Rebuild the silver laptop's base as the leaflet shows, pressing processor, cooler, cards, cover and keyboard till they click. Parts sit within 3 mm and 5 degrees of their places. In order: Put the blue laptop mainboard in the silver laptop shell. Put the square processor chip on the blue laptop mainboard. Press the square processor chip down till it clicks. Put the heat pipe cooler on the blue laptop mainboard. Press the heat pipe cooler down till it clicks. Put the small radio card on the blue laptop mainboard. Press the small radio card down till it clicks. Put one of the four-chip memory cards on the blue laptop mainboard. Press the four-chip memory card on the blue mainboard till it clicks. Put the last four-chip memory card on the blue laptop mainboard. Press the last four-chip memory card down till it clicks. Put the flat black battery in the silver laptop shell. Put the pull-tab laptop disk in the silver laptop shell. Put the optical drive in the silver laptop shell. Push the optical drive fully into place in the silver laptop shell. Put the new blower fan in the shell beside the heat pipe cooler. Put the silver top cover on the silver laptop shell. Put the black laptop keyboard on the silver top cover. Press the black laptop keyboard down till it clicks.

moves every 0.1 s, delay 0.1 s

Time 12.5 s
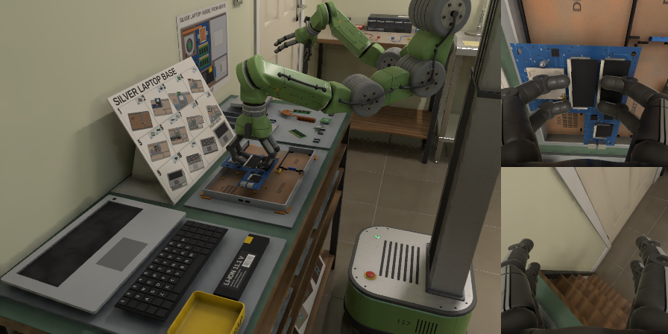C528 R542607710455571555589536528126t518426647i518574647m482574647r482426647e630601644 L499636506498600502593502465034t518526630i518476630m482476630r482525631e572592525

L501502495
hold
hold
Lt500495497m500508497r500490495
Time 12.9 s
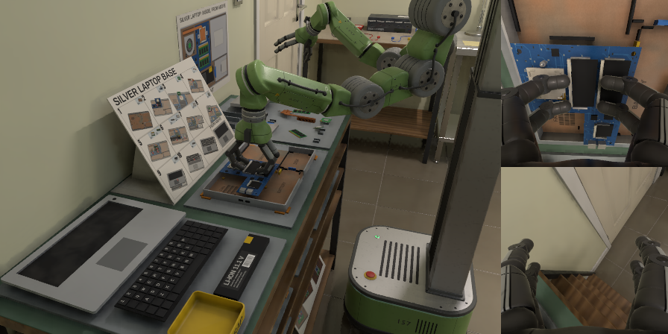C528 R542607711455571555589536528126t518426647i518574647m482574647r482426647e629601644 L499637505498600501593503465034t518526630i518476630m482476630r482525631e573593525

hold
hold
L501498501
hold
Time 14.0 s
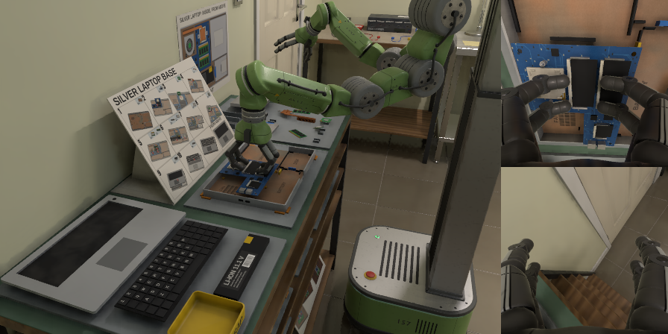C528 R542607711455571555589536528126t518426647i518574647m482574647r482426647e629601644 L499639505498600501594502465034t518525630i518475631m482475631r482525630e573594525

L501506500
L502506500
L502504500
hold
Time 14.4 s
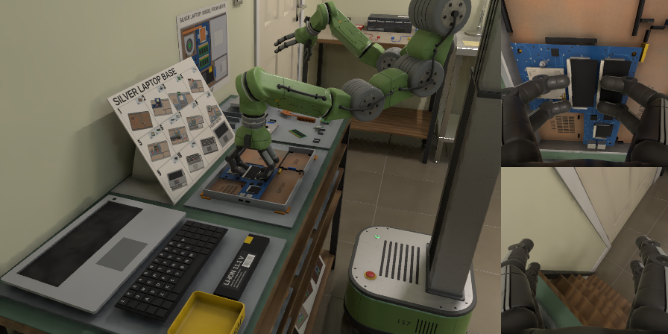C528 R542607711455571555589536528126t518426647i518574647m482574647r482426647e629601644 L499642505498600501593503465034t518525630i518475631m482475631r482525630e573596525

hold
L501499501
Lt500497499i500506498m500507498r500493497
L501498500t500499499i500502499m500502499r500498499
Lt500501500i500499500m500499500r500501500
Lt500502500i500498500m500498500
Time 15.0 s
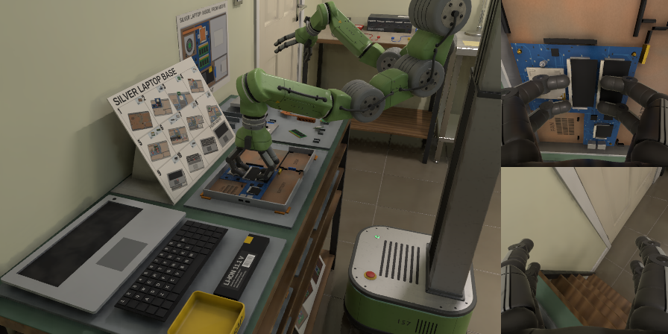C528 R542607711455571555589536528126t518426647i518574647m482574647r482426647e629601644 L499642505497600501594503465034t518526630i518475631m482475631r482525630e573596525

Lt500503500i500497500m500497500r500502500
Li500497500m500497500r500503500
hold
Lt500501501
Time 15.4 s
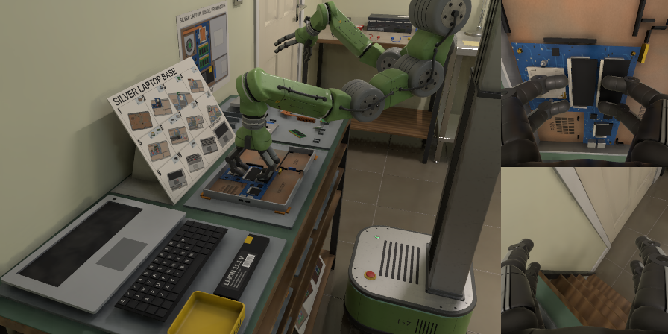C528 R542607711455571555589536528126t518426647i518574647m482574647r482426647e629601644 L499642505497600501593503465040t518528630i518473631m482473631r482527630e573595525

L501498501i500499500
L501492501
L501486500
L501484500
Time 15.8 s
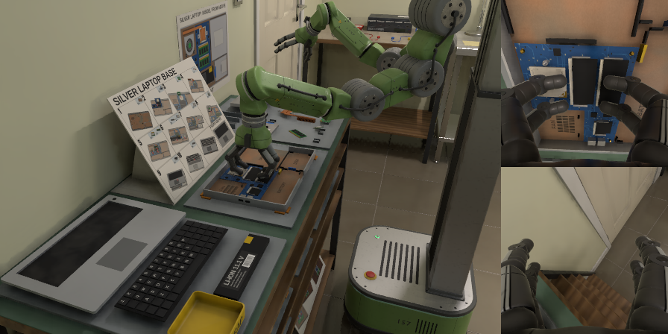C528 R542607711455571555589536528126t518426647i518574647m482574647r482426647e629601644 L499639505497600501593503465042t518529631i518472631m482472631r482528630e573594525

L501487500
L501492500
hold
hold
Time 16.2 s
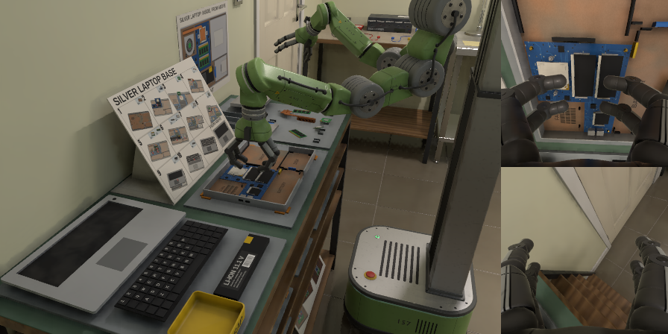C528 R542607711455571555589536528126t518426647i518574647m482574647r482426647e629601644 L499636505498600501593503465042t518529631i518471631m482472631r482528630e572593525

hold
L501487501
L501475501
L501472500
L501477500
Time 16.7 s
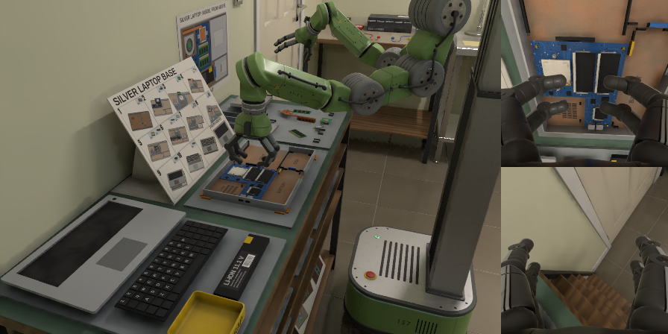C528 R542607711455571555589536528126t518426647i518574647m482574647r482426647e629601644 L499629505497600501593503465042t518529631i518471631m482472631r482528630e572588525

L501486500
hold
hold
hold
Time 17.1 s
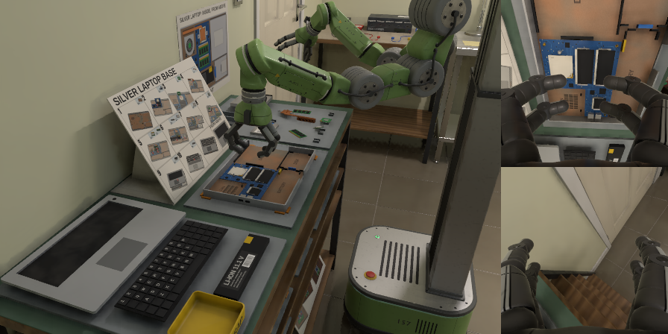C528 R542607711455571555589536528126t518426647i518574647m482574647r482426647e629601644 L499625505497600501593503465042t518529631i518471631m482472631r482528630e571586525

B497508500
B491521500
B485536500
B481546500
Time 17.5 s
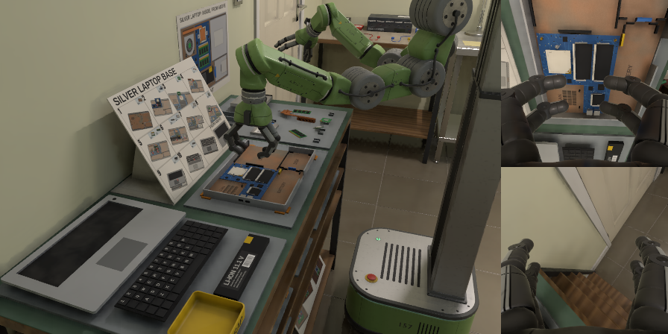C528 R543608704455571554589536527126t518426647i518574647m482574647r482426647e630601636 L499624499498600500593502464042t518529631i518471631m482472631r482528630e571586516

B479552500
B479552500
B482545500
B487533500
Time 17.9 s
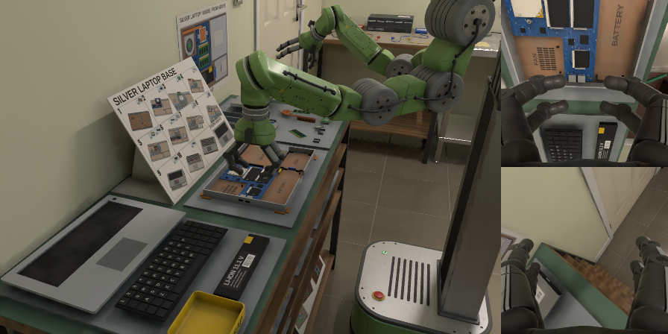C528 R543606678455570555589536528126t518426647i518574647m482574647r482426647e630601613 L500625473498600501594503465042t518529631i518471631m482472631r482528630e572586494

B493518500
hold
hold
hold
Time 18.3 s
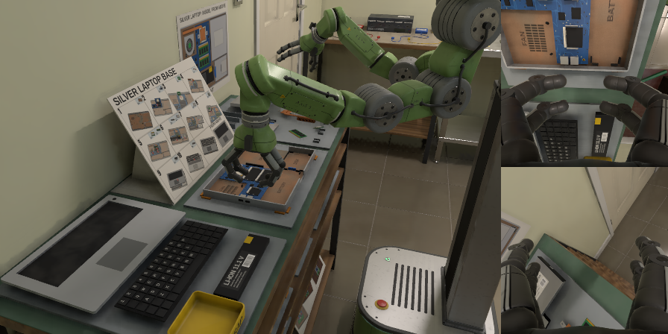C528 R543607675455571555589536527126t518426647i518574647m482574647r482426647e630601609 L500625470498600501593503465042t518529631i518471631m482472631r482528630e572586489

hold
hold
hold
hold
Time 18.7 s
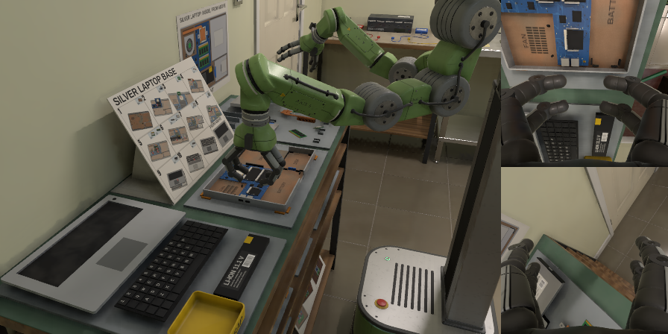C528 R543607674455570555589536528126t518426647i518574647m482574647r482426647e630601608 L500625469498600501593503465042t518529631i518471631m482472631r482528630e572586489

hold
hold
Lt500501502i500498502m500498502r500502503
Lt500510510i500489510m500488510r500512511
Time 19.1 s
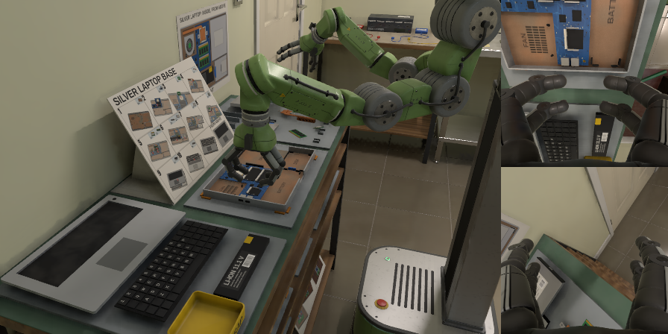C528 R543607675455571555589536528126t518426647i518574647m482574647r482426647e630601608 L500625470498600501593503465042t518529631i518471631m482472631r482528631e572586489

Lt500526516i500472516m500472516r500528516
Lt500536514i500466514m500465514r500535514
Lt500533506i500470507m500470507r500530507
Li500479500m500479500r500521500
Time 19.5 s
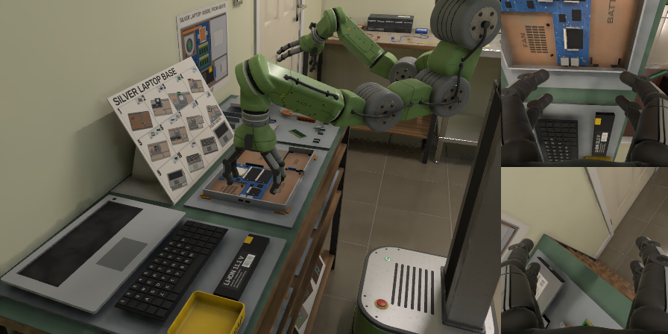C528 R543607675455571555589536528126t518426647i518574647m482574647r482426647e630601608 L500625469498600501593503465112t518564648i518437647m482436648r482564648e572586489

Lt500510499i500489499m500490499r500510499
Lt500504499
hold
R506499505500502500500 L503498507500503503500t500491500i500507500m500506500r500494500
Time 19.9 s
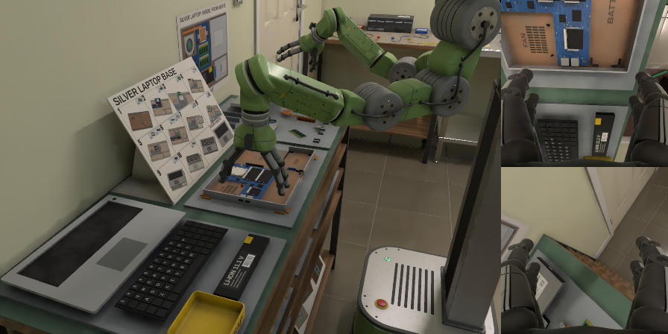C528 R543607675455571555589536528126t518426647i518574647m482574647r482426647e630601608 L500625469498600501593503465126t518574647i518426646m482426647r482574647e572586489

R514499515499505500500 L505495520499508508500t500487500i500513500m500512500r500488500
R524500528499508500500 L509493537499514511500t500488500i500512500m500512500r500488500
R532500539499510500500 L514491552499520513500t500492500i500511500m500511500r500489500
R537500544500512500500 L518492562499523513500t500495500i500512500m500511500r500489500
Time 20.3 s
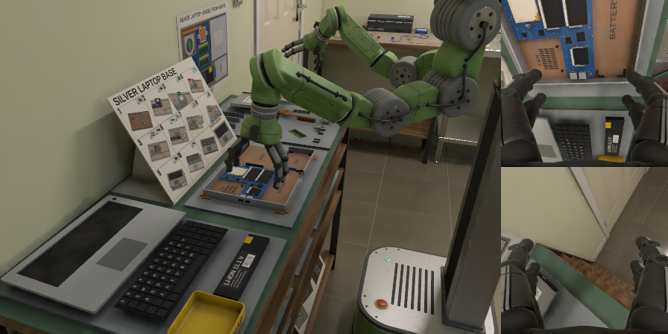C528 R552607685461571558592536518126t518426647i518574647m482574647r482426647e632601611 L502623483483599501584515447105t518560647i518439647m482439647r482561647e582593495

R537500543501512500500 L520494564498523511500t500496500i500512500m500511500r500489500
R531500536501510500500 L522496564498522508500t500495500i500511500m500511500r500489500
R522500526501507499500 L523497564499522506500t500493500i500512500m500511500r500489500
R514499516501505499500 L524499564499522504500t500492500i500512500m500511500r500489500
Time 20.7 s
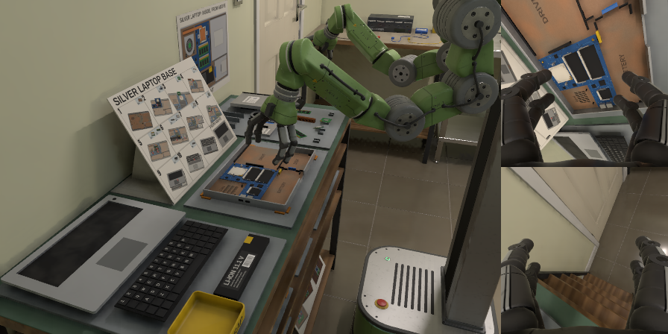C528 R565607701469571563593536505126t518426647i518574647m482574647r482426647e633601615 L511620511471595506560523423085t518554647i518453647m482452647r482548647e595600504

L525500563498521503500t500492500i500512500m500511500r500489500
L526500562498521502500t500492500i500512500m500512500r500488500e516502511
R501500499 L528501562498521502500t500491500i500512500m500512500r500488500e513500510
L528502562498521501500t500491500i500512500m500512500r500488500e509500511
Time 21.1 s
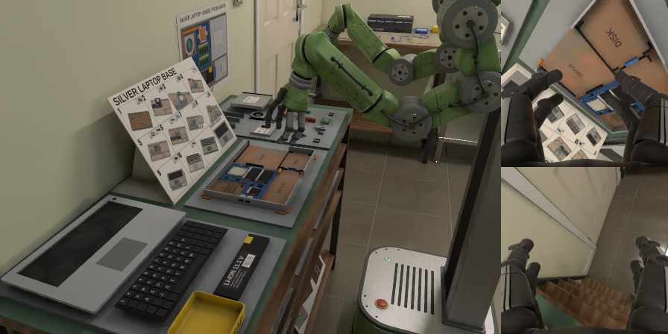C528 R566607703471571565594535503126t518426647i518574647m482574647r482426647e633600616 L521620537469594511533521408061t518544647i518467647m482466647r482534647e603602509

Re500501500 L529503562497520500500t500490500i500510500m500512500r500488500e506499512
L530503561497520499500t500488500i500505500m500506500r500494500
L531505561497520499500t500488500i500504500m500505500r500495500
L532506560497520498500t500494499r500498499
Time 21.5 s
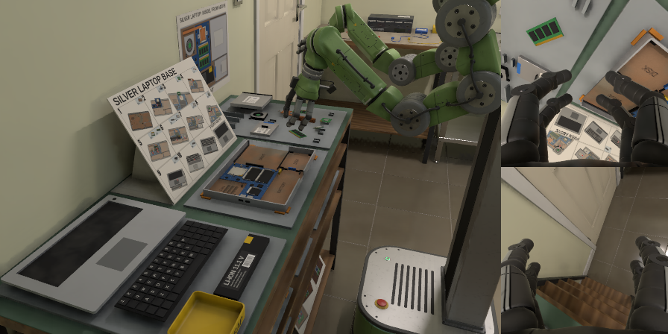C528 R566607703471571565594535503126t518426647i518574647m482574647r482426647e633600616 L534622563473595514505516401038t518530647i518476647m482476647r482525647e604601514

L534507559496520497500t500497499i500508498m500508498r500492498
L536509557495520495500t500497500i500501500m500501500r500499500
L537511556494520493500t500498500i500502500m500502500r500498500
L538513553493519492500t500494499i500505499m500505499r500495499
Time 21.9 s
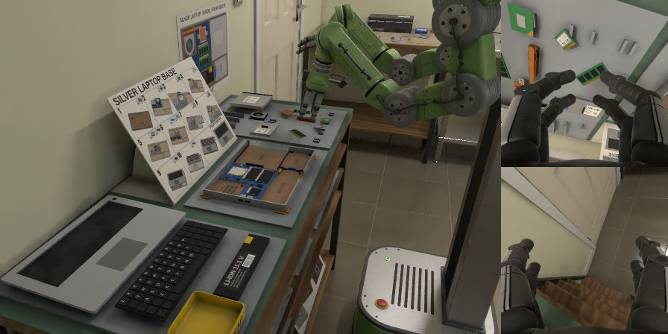C528 R566607703471571565594535503126t518426647i518574647m482574647r482426647e633600616 L549626587483598512478508403030t518526647i518480646m482479646r482521646e602598525

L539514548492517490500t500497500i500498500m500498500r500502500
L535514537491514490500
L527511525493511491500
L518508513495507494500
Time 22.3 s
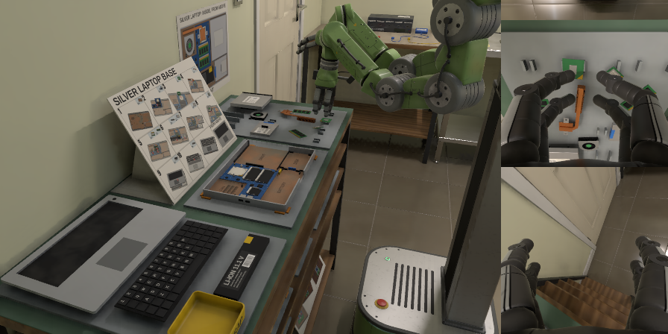C528 R566607703471571564594535503126t518426647i518574647m482574647r482426647e633600616 L563632604497600502459500409028t518523647i518479646m482478646r482522646e601593538

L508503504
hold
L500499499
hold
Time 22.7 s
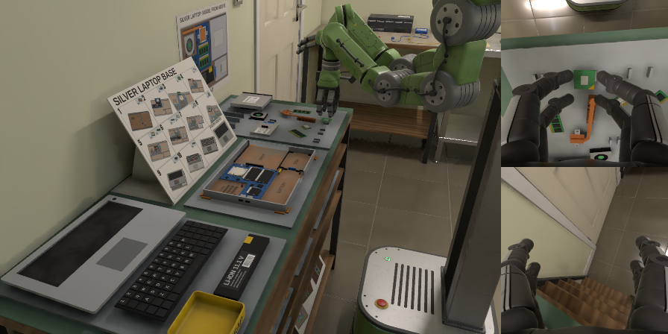C528 R566607703471571564594535503126t518426647i518574647m482574647r482426647e633600616 L565633605500600500457500410029t518523647i518478646m482478646r482522646e600592540

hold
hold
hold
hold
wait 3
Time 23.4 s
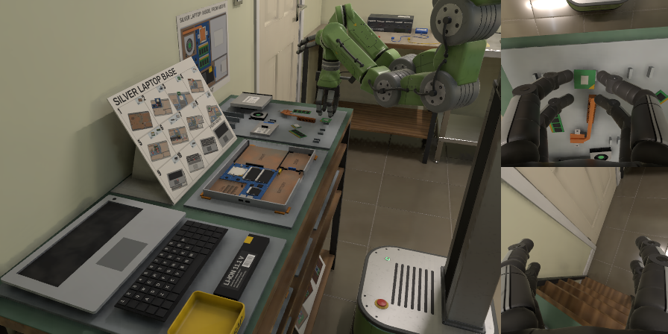C528 R566607703471571564594535503126t518426647i518574647m482574647r482426647e633600616 L565633605500600500457500410029t518523647i518478646m482478646r482522646e600592540

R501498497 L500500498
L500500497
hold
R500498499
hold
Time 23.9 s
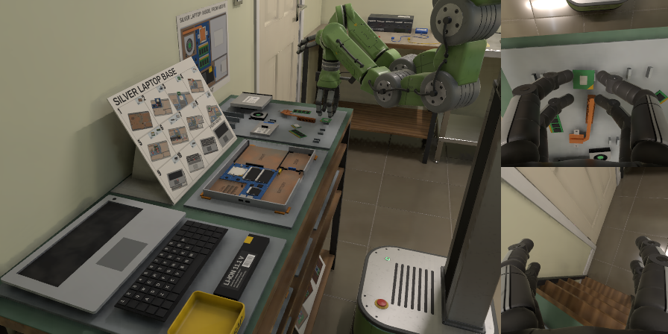C528 R567607702471571564594535503126t518426647i518574647m482574647r482426647e633600616 L565633605500600500457500410029t518523647i518478646m482478646r482522646e600592539

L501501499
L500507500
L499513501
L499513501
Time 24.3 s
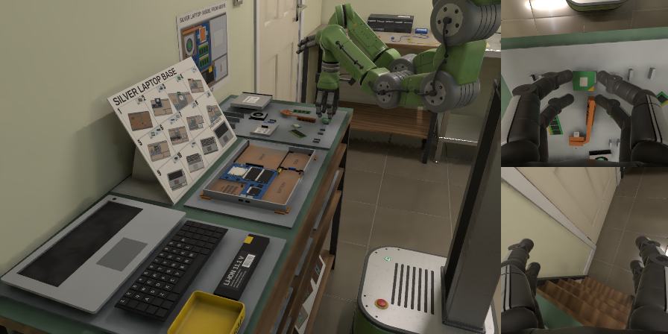C528 R566607702471571564594535503126t518426647i518574647m482574647r482426647e633600616 L565636605500600500457500410029t518523647i518478646m482478646r482522646e600594540

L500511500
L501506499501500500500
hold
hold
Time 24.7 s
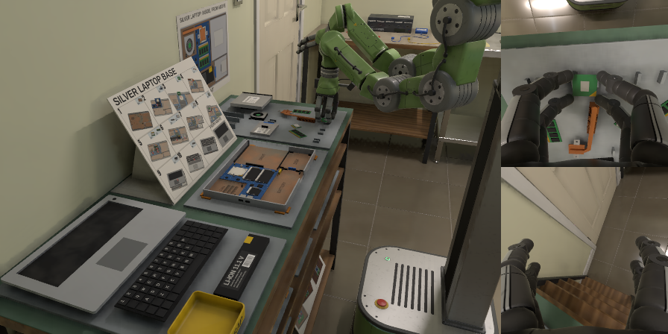C528 R566607702471571564594535503126t518426647i518574647m482574647r482426647e633600616 L565639605500600500457500410029t518523647i518478646m482478646r482523646e600596539

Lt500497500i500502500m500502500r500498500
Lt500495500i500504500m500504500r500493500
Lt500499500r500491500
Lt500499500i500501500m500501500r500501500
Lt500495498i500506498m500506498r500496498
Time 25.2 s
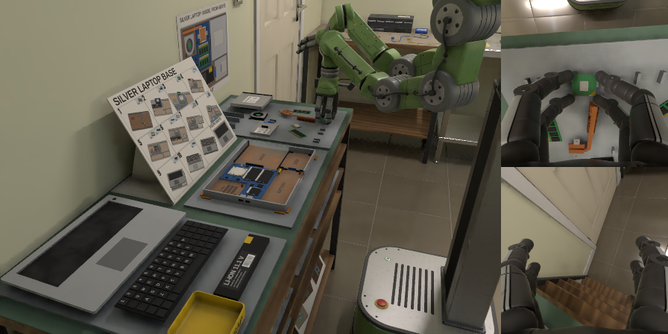C528 R566607702471571564594535503126t518426647i518574647m482574647r482426647e633600616 L565639605500600500457500410025t518520647i518480647m482480646r482518647e600596539

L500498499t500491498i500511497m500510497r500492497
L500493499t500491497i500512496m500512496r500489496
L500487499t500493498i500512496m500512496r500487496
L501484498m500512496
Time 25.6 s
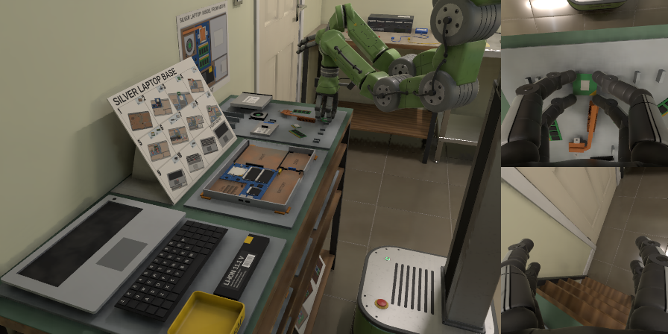C528 R566607703471571564594535503126t518426647i518574647m482574647r482426647e633600616 L564637605500600500457500410019t518517646i518482646m482482646r482519646e600594540

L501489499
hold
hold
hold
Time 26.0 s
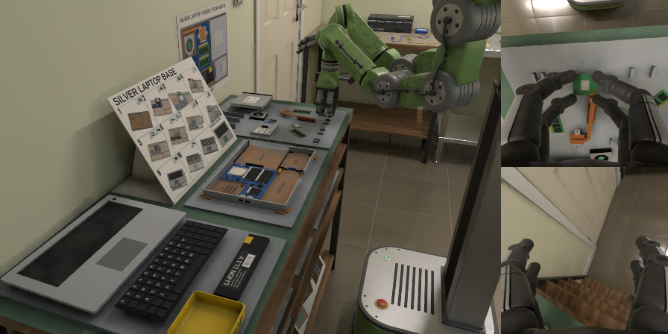C528 R566607702471571564594535503126t518426647i518574647m482574647r482426647e633600616 L565634605500600500457500410019t518517646i518482646m482482646r482519647e600593540

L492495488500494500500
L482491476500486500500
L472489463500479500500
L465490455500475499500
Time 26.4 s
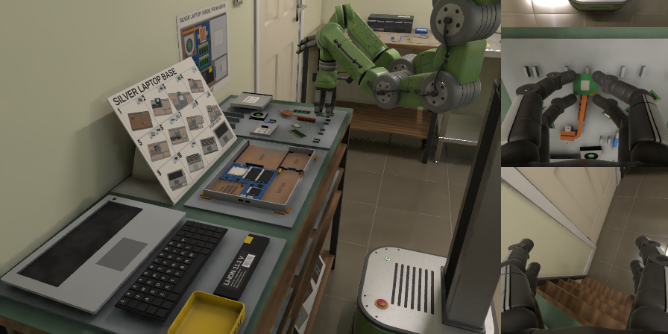C528 R566607703471571564593535503126t518426647i518574647m482574647r482426647e633600616 L560632599500600500469500405019t518517646i518482646m482482646r482519647e598592535

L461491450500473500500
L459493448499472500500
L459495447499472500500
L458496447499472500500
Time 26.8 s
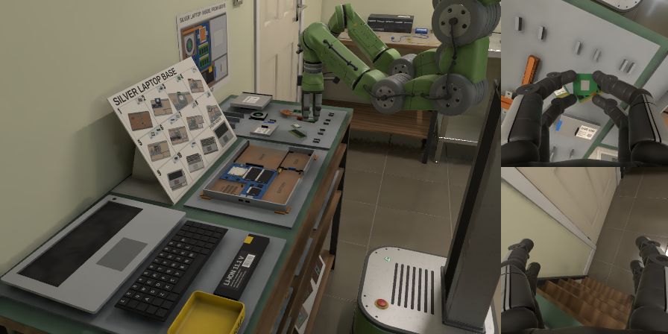C528 R566607702471571564593535503126t518426647i518574647m482574647r482426647e633600616 L543628579500600501508501400019t518517646i518482646m482482646r482519647e594592526

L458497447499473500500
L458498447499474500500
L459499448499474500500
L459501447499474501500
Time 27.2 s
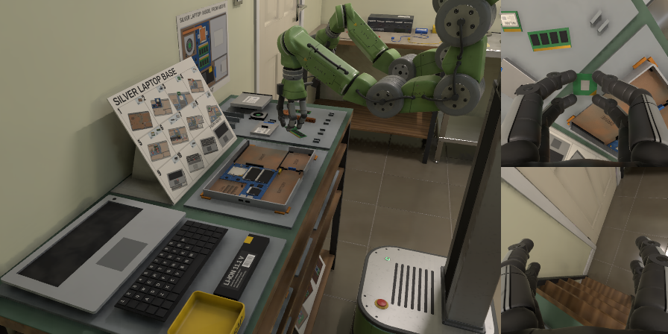C528 R566607702471571564593535503126t518426647i518574647m482574647r482426647e633600616 L525627557501600501545500411019t518517646i518482646m482482646r482519647e586592520

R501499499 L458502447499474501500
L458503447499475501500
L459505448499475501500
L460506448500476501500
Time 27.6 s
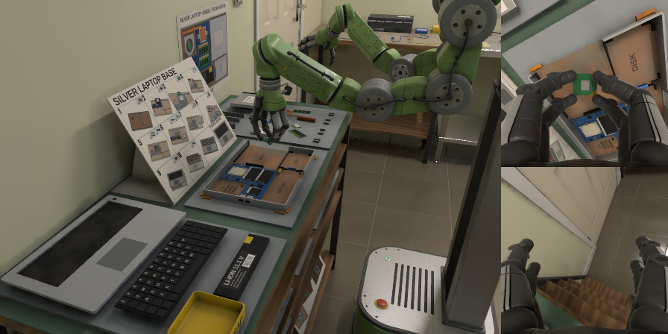C528 R566607702471571564593535503126t518426647i518574647m482574647r482426647e633600616 L507629535501600500575499434019t518517646i518482646m482482646r482519647e575593514

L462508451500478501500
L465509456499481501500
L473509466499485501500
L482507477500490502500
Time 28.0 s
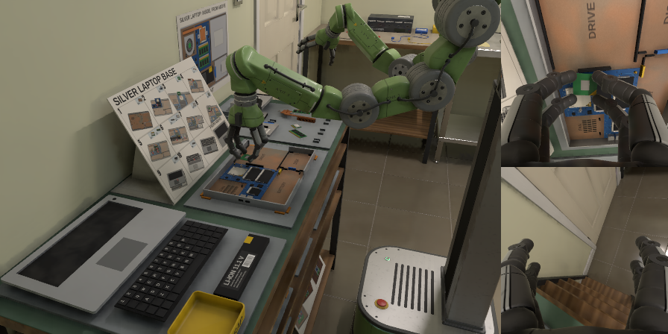C528 R566607702471571564594535503126t518426647i518574647m482574647r482426647e633600616 L492633515502600500591499459019t518517646i518482646m482482646r482519647e563593507

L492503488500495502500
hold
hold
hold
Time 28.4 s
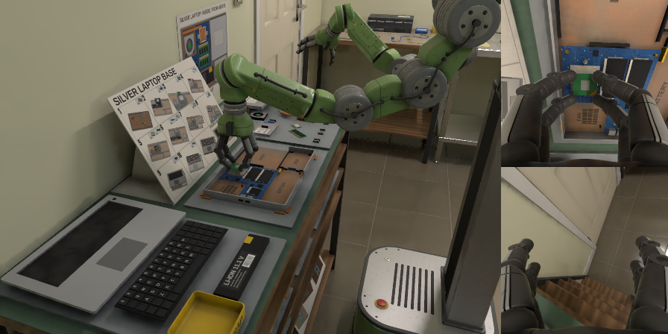C528 R566607702471571565594535503126t518426647i518574647m482574647r482426647e633600616 L488634511500600500594500466019t518517646i518482646m482482646r482519647e562593506

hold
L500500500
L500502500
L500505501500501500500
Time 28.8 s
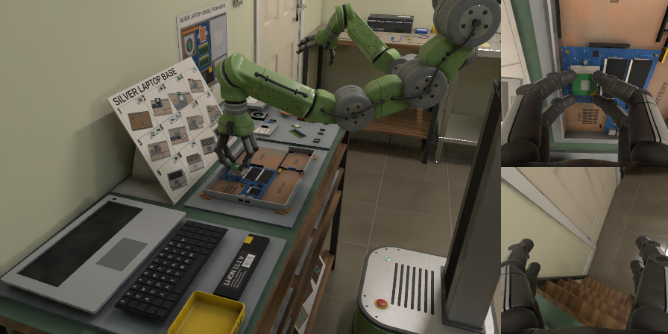C528 R566607702471571565594535503126t518426647i518574647m482574647r482426647e633600616 L488634511500600500594500466019t518517646i518482646m482482646r482519647e562594506

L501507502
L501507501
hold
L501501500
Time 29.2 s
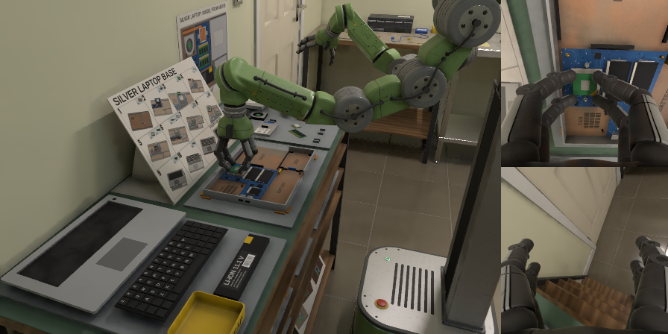C528 R566607702471571565594535503126t518426647i518574647m482574647r482426647e633600616 L488637511500600500594500465019t518517646i518482646m482482646r482519647e562595506

hold
L501500500
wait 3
Lt500496498i500508497m500508497r500491496
Lt500501500i500501500m500501500r500498499
Lt500505501i500496501m500496501r500503500
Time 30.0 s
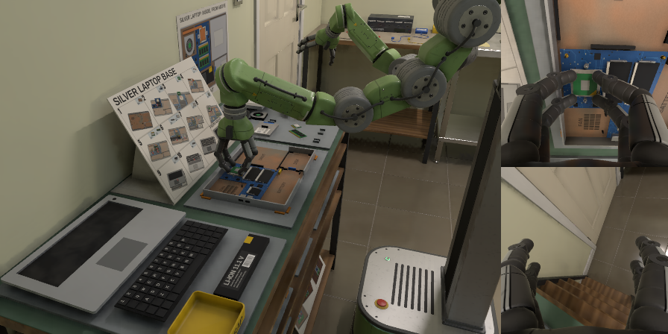C528 R566607702471571565594535503126t518426647i518574647m482574647r482426647e633600616 L488638511500600500594500465019t518517646i518482646m482482646r482519646e562595506

Lt500506501i500495501m500495501r500504501
Lt500506501m500494501
Lt500504500r500503500
Lt500501500m500499500r500503500
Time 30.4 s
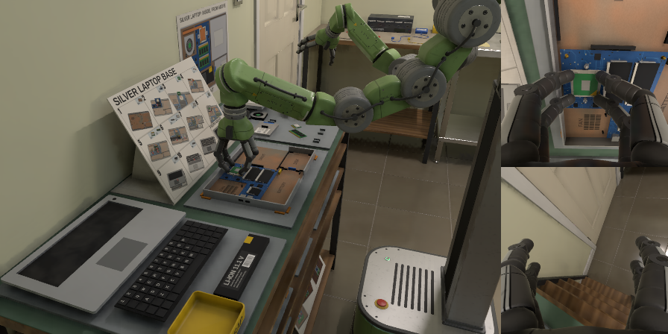C528 R566607702471571565594535503126t518426647i518574647m482574647r482426647e633600616 L488638511500600500594500465029t518523647i518478647m482478647r482521647e562595506

hold
L502496499t500499500
L502493499t500497500i500503500m500504500r500499501
Lt500495500i500506500m500506500r500496501
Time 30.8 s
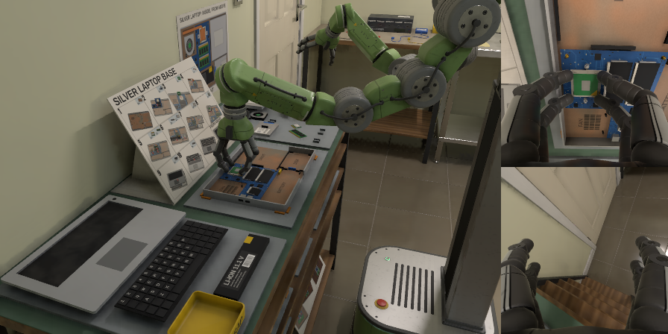C528 R566607702471571565594535503126t518426647i518574647m482574647r482426647e633600616 L488637511500600500594500465030t518523647i518478647m482477647r482523646e562594506

L501497500500501500500t500495500r500495500
Lt500495500i500506500m500506500r500494500
Lt500495500i500506500m500506500r500494500
Lt500495500i500506500m500506500r500494500
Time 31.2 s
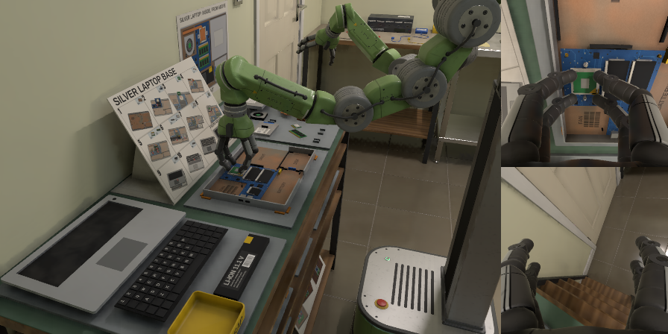C528 R566607702471571565594535503126t518426647i518574647m482574647r482426647e633600616 L488636511500600500593500464017t518517647i518484647m482484647r482518647e562594506

Lt500495500i500505500m500506500r500494500
Lt500498500i500503499m500504499r500496499
Lt500494498i500508497m500509497r500491497
L502502499t500498499i500503499m500503499r500497499
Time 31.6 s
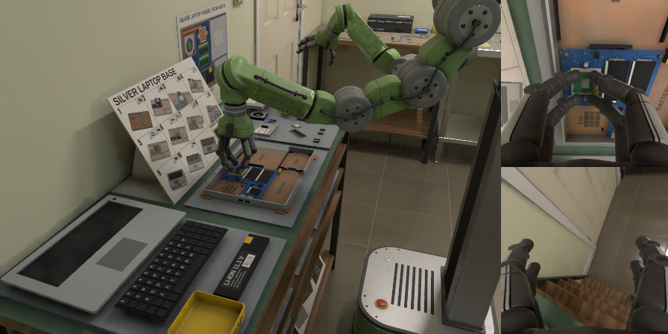C528 R566607702471571565594535503126t518426647i518574647m482574647r482426647e633600616 L488636511500600500593500464007t518512647i518489647m482490647r482512647e562594506

L502505499t500496499i500506498m500506498r500494498
L501506500t500501501i500497501m500497501r500502501
L501505500
L501504500
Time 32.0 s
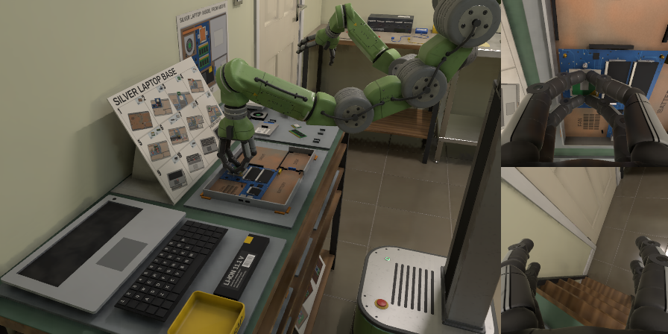C528 R566607702471571565594535503126t518426647i518574647m482574647r482426647e633600616 L488638511500600500593500464000t518509646i518493645m482493646r482508646e563595506

Li500498501m500497501
Lt500502501m500497501r500502501
Lm500497501
L501502500i500498501m500496501
L502492500r500502501
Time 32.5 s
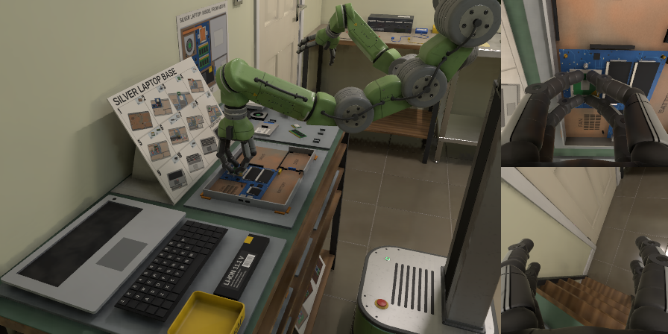C528 R567607702471571564593535503126t518426647i518574647m482574647r482426647e633600616 L488638511500600500593500464002t518509646i518491646m482492646r482509646e562595506

L502481500t500502501i500498501m500497501
L501475500t500500501m500500501
L501477499t500499500i500501500m500501500
L501486499i500501500r500499500
